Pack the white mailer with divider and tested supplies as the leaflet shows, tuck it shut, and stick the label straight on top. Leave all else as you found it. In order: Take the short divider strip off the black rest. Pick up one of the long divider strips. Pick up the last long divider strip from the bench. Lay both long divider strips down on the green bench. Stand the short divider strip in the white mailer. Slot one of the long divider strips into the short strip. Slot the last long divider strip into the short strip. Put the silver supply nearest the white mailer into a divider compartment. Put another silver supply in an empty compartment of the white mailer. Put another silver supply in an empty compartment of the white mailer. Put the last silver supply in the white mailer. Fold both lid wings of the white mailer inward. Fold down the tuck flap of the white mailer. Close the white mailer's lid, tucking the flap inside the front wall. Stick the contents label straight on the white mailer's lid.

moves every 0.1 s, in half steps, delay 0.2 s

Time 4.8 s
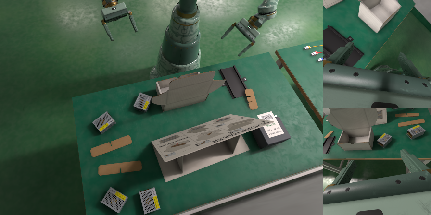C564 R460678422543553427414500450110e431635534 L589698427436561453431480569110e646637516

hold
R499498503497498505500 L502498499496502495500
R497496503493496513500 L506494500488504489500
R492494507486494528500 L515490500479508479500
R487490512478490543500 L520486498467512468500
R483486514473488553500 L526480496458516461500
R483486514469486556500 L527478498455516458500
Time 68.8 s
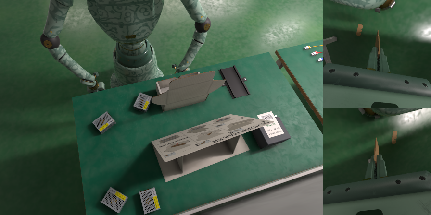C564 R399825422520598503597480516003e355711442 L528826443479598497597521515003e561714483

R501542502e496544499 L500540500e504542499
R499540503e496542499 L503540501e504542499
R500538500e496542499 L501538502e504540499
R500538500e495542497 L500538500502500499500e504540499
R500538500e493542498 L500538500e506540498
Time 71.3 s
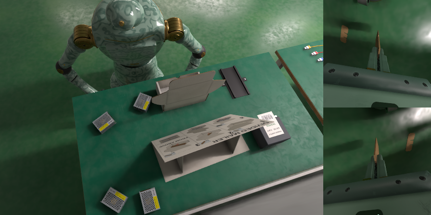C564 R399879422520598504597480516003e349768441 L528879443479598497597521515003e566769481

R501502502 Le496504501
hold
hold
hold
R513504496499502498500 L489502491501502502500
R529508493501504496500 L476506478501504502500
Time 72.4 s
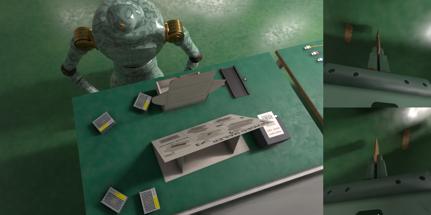C564 R410883419524597502597476510003e356776442 L519883434476597498596524510003e560777476

R583520482500512494500 L427520435498512507500
R574520487500510494500 L433520448498510507500
R562520491501506496500 L439522460499506504500
R549518495 L447522479
R538518501 L456520493500502500500
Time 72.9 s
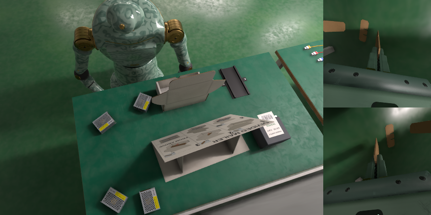C564 R432889414530595500595470498003e374785441 L499889417470595500595530499003e543785459

R525514500 L470516499
R517508501 L481510500
R509504501
hold
L501500502
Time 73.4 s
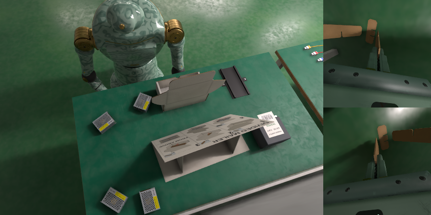C564 R441893413531595499595469498003e384787439 L489894414469595501595531498003e532787453

hold
L498500501
R501502502 L498502501
R503504501 L496504499
R506506500 L493508498
R511510501 L491510497
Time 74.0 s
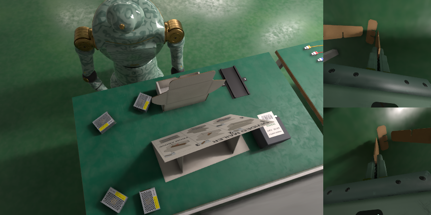C564 R442894413531595499595469498003e385788439 L488895414469595501595531498003e531787452

R511512501 L491512497
R509510501 L492512496
R504508501 L496510499
R503506501 L498508501
R503504501 L498506501
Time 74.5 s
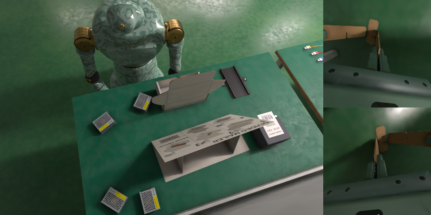C564 R444896413531595499595469498003e389788438 L486898413469595501595531498003e526787449

R500504500 L497504499
R500504500 L499502498
L500504500
hold
hold
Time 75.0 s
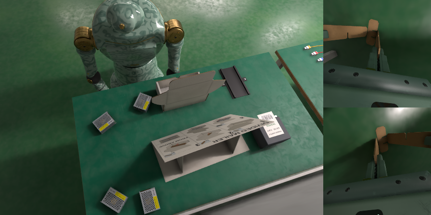C564 R445898413531595499595469498003e392788437 L486899413469595501595531498003e524787448

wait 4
R502500499 L498502501
L496502501
R504500499
R504500501 L496500501
R504500501 L494500502
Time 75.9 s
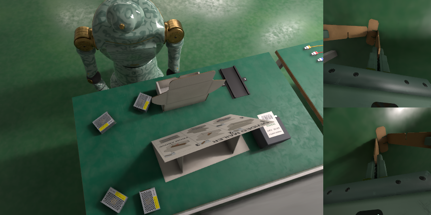C564 R445898413531595499595469498003e392788437 L486899413469595501595531498003e524787448

R504498501 L494500502
R506498500 L492500502
L492500502
L492500502
R502498499
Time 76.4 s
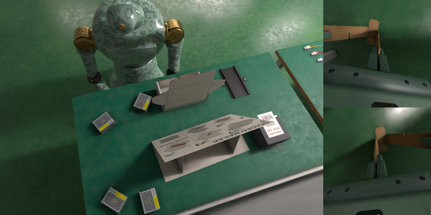C564 R446898413531595499595469498003e393788437 L485899413470595501595530498003e523787448

L494500502
hold
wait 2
R503498501
hold
R504498501
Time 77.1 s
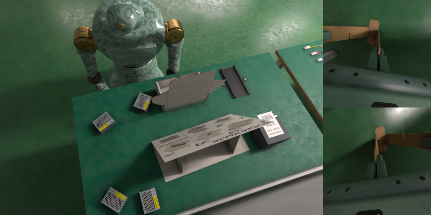C564 R446898413530595499595470498003e393788437 L485899413470595501595530498003e523787448

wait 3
L494500502
hold
R503498501 L492498502
L492496502
R504496501
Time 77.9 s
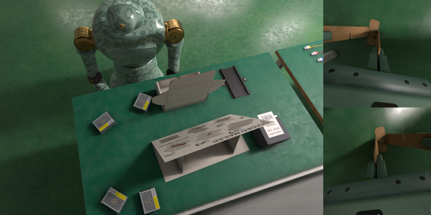C564 R447898413530595499595470498003e393788437 L485899413470595501595530498003e523787448

R504492501 L494492502
R503490501 L496488501
R502490499 L496486501
R503486501 L496484501
R503482501 L496482501
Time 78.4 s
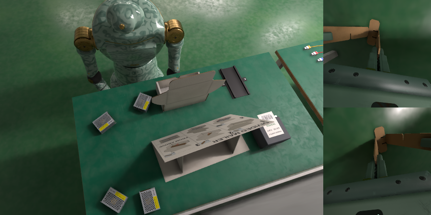C564 R447897413530595499595470498003e392788438 L484898413470596501595530498003e525787450

R503480501 L498478501
R502478499 L498476501
R502478499e477496501 L498478501
R502480499e479496500 L497480503
R502484499499502496500e484498503 L496484501
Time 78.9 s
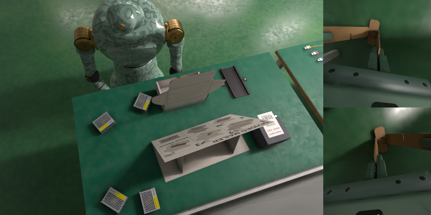C564 R447892413530596499595470498003e387788440 L484893413470596501595530498003e530787453

R503488501 L498488501
hold
hold
hold
R502492499499498496500 L497492503501498504500
